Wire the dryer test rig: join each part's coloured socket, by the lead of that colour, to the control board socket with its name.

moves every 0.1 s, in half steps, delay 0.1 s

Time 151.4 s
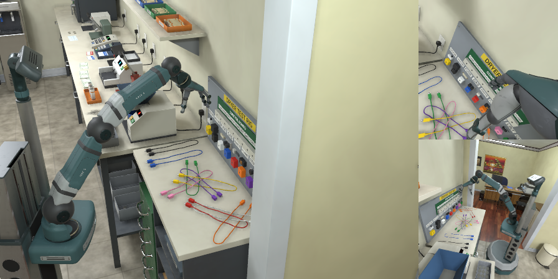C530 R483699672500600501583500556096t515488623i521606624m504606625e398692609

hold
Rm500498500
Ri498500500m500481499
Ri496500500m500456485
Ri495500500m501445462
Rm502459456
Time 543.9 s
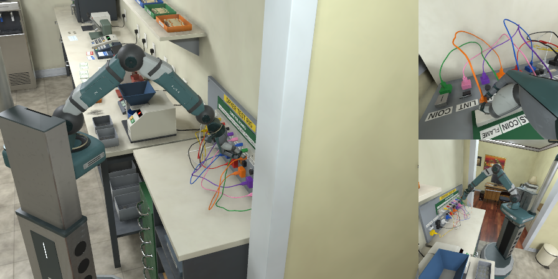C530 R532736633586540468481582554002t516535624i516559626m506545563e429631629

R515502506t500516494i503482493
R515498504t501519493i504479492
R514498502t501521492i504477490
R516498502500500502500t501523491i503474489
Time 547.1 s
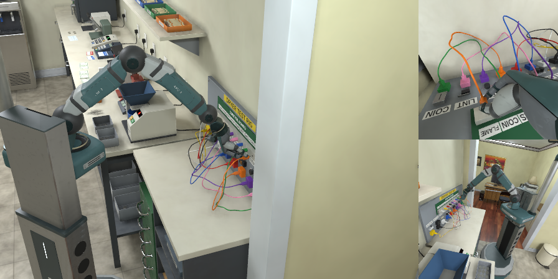C530 R534736634586541468481582554002t515535624i517558626m506545563e430631629

R508498497
hold
R504500499
R506500501
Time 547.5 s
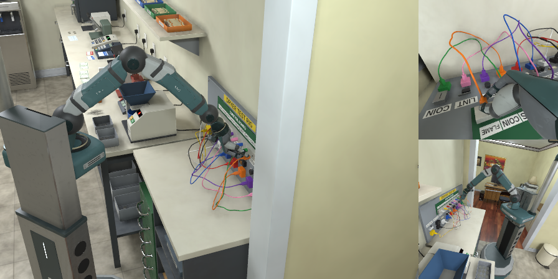C530 R535736634586541468481582554002t515535624i517558626m506545563e430632629

R509500503
R511498504
R513498504498498502500t502516495i502482493
R515498506t502518494i502480492
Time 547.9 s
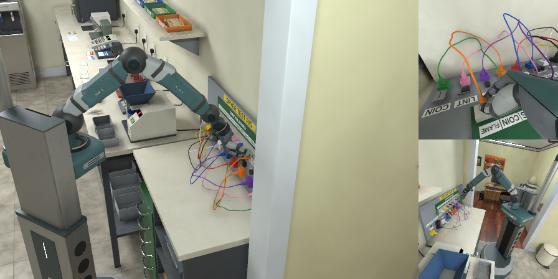C530 R536735634585541469480582554002t515535624i517558626m506545562e431633629

R515498506t502521493i503478491
R515500504500500500500t502523491i504476489
R513500504t502526490i505473488
R513500504t502527489i505472487
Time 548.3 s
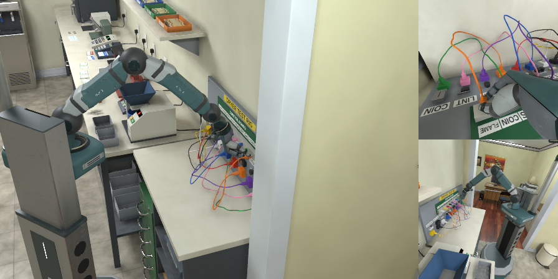C530 R536735635585542470478582553001t516535624i516558626m506544561e431633630

hold
Rt502527489
hold
hold
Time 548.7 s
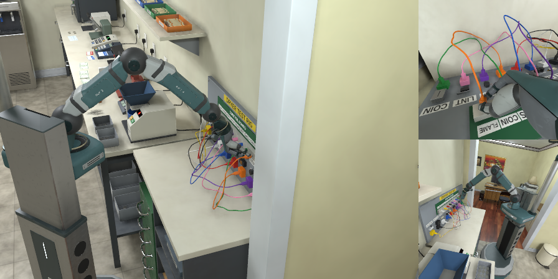C530 R536735635586542470478582553001t516535624i517557626m506544561e431633630

hold
R514504502t502530486i505469484
R516506502500502500500t502531486
R520506501
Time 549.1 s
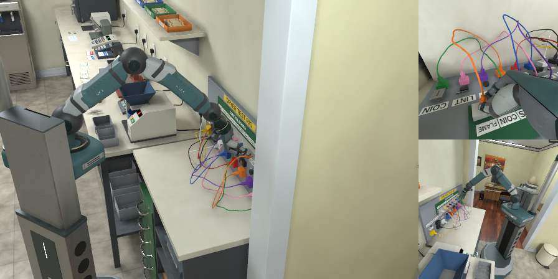C530 R537735636585543470478582553000t518536624i516558626m506543560e432634630

R522506499498500500500i506468483
R524504500498500500500
R526504500
R528504500
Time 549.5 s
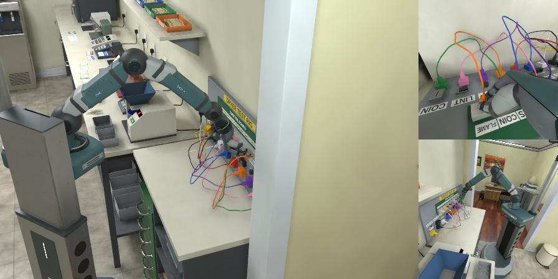C530 R537735636585544470475582552000t519536624i516558626m506543559e432634630

hold
hold
hold
hold
R519506495501506494500t500532485i507467482
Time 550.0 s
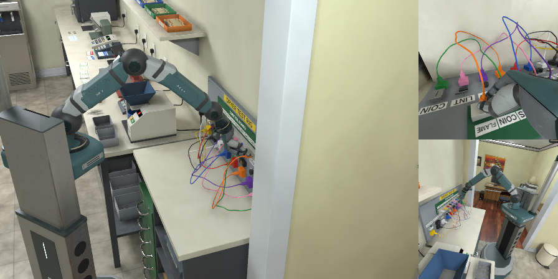C530 R537735636585544471475582552000t520536624i516558626m506543559e432634630

R513508492503508491500t500533484i507465481
R511510490503506493500t500534484
R512510488
R515508490
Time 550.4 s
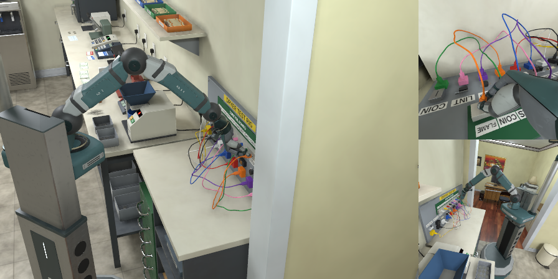C530 R537735636585542470479582554000t520536624i516558626m506543559e432634630

R519508491500502498500
R523506492498500500500
R529504494498500500500
R534504495498500500500
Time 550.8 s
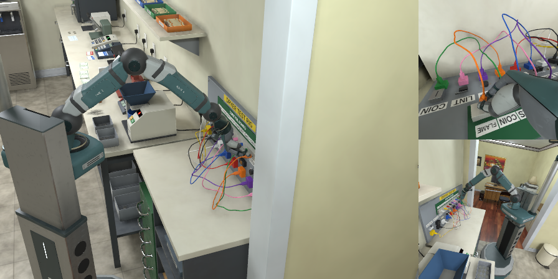C530 R537735636585543470477582553000t520536624i516558626m506543559e432634630

R536504497498500500500
R538504496
R538504494
R538504494
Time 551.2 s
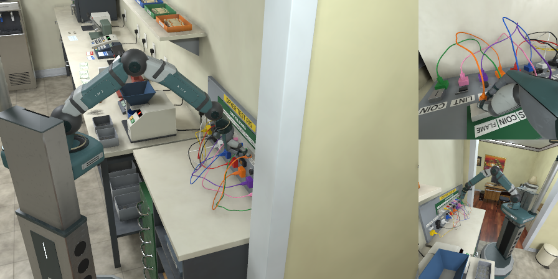C530 R537735636585545471474582551000t522537624i516558626m506543559e433635630

hold
hold
R525508490503508491500
R514510486506510489500
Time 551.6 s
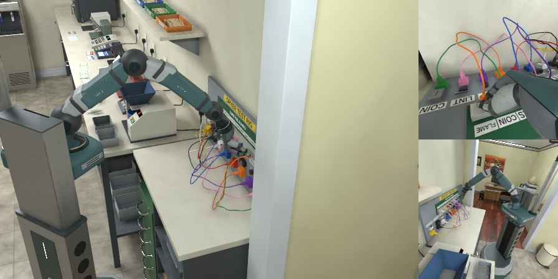C530 R537735636585544471474582551000t522537624i516558626m506543559e432635630

R512510484505510491500
R513508482
R518508483
R522506485500502500500
